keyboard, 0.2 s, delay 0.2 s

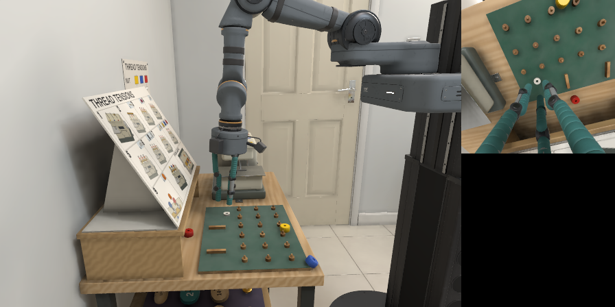R -21 349 795, -8 100 -1, 45 3 -90, 29. Base. Camera 413, -1 26 96, 100 2 0

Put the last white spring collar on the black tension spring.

> f5 w1
